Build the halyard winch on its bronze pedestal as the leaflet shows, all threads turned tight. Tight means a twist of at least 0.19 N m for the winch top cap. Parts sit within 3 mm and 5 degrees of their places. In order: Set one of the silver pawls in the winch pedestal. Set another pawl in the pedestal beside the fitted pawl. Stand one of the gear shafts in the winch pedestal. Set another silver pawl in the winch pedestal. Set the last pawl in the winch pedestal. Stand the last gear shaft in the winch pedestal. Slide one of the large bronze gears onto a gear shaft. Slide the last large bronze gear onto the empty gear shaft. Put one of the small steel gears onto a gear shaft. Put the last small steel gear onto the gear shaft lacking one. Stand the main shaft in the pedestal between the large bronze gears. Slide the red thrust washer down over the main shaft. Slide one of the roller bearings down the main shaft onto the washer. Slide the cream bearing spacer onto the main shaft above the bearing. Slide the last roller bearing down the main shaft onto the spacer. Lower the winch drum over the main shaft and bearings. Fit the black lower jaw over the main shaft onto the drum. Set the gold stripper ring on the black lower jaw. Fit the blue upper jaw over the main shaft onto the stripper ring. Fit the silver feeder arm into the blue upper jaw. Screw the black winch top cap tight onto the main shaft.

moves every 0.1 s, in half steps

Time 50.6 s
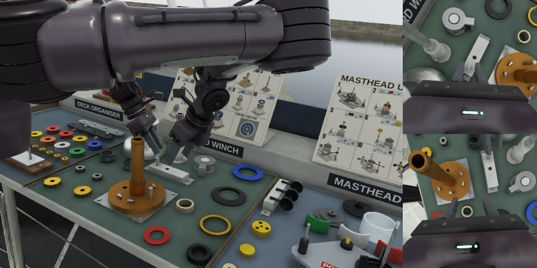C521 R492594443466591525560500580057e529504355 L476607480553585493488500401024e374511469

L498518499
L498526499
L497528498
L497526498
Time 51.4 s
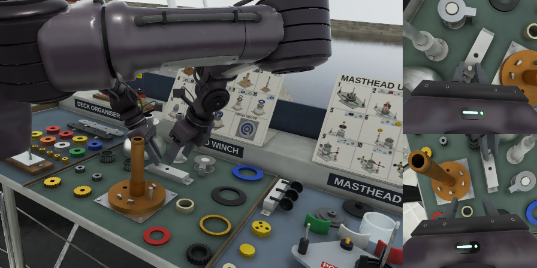C521 R492594443466591525560500580057e529504355 L476615480552585494488500401024e376516469

L496498500500500500476
L497498501
hold
hold
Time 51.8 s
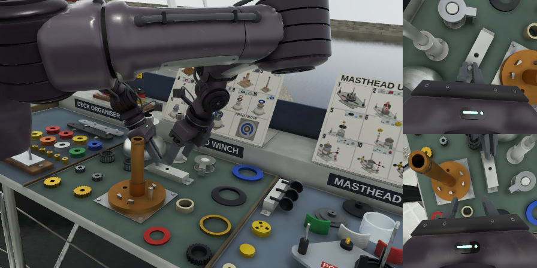C521 R492594443466591525560500580057e529504355 L476615480552585494488500401011e376516469

hold
hold
L498492499
L497474498
L497456498
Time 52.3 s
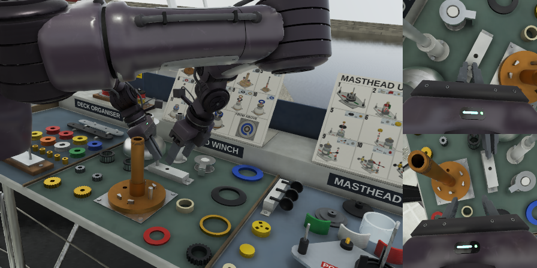C521 R492594443466591525560500580057e529504355 L476612480552585494489500401010e375515469

L497444498
L492448486500502500500
L478468462500508500500
L464490435500514500500
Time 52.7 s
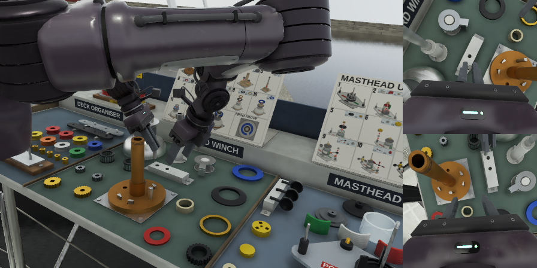C521 R492594443466591525560500580057e529504355 L473603474552585492484501401010e371509469

L454506417500518500500
L453514407500518500500
L452518404500520500500e480498502
L453522407500520500500
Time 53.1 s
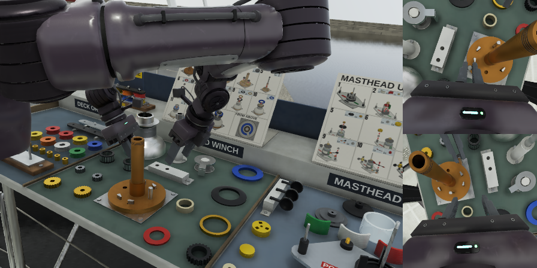C521 R492594443466591525560500580057e529504355 L463607454550585485470501405010e364508470

L460520418498516499500
L469516438497512501500
L484506468
L494500490500502500500
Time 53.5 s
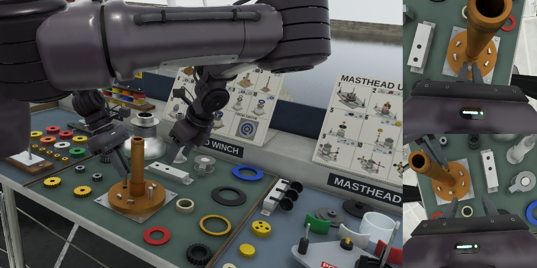C521 R492594443466591525560500580057e529504355 L458610443549585481464500407010e362509471

hold
hold
L497500501
L497504501
L498510499
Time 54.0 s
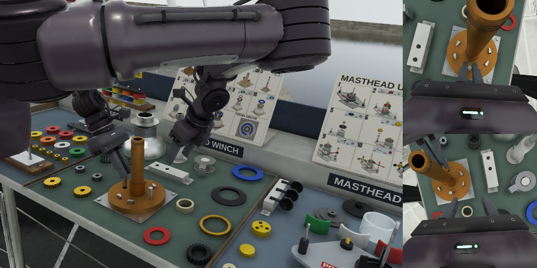C521 R492594443466591525560500580057e529504355 L458610443549585481463500407010e362510471

L498510499
L498510499
L498510499
L498510499
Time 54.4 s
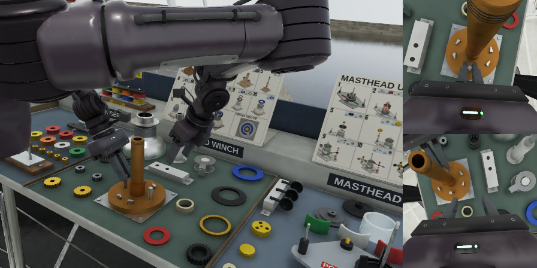C521 R492594443466591525560500580057e529504355 L458613443549585481463500407010e363511471

L498510499
L498508499
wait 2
L497500501500500500510
L497500501500500500509
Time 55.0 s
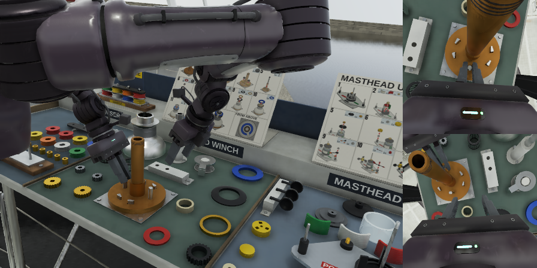C521 R492594443466591525560500580057e529504355 L458614443549585481463500407010e363512471

hold
hold
L497492498
L498474496
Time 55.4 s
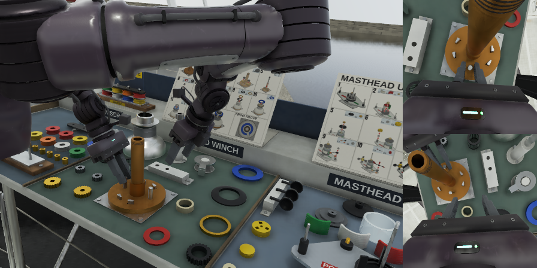C521 R492594443466591525560500580057e529504355 L458614444549585481463500407019e363512471

L489460498500500500538
L460472502
L430488505499500497500e425504497
L406504505e402512493
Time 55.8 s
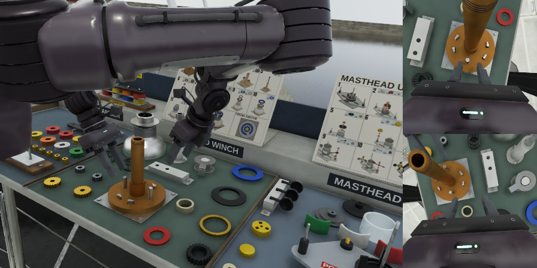C521 R492594443466591525560500580057e529504355 L451609444550585481463500407041e353509470

L394510507e386524484
Re498494508 L389514507499502497500e377534469
Re498496508 L387520507e379532457
L389520507498500499500e393520449
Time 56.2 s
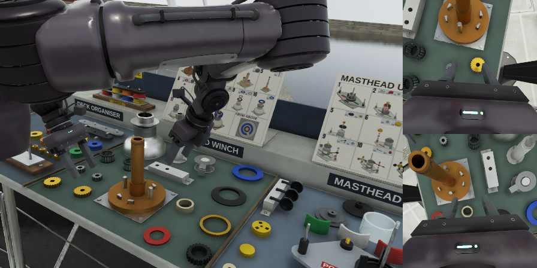C521 R492594443466591525560500580057e529503356 L426612446551584480463501407057e326515463

L399518505498500499500e404512443
L412518504e425512446
Re501508503 L431514503500500500500e447504457
L463508504e474500478
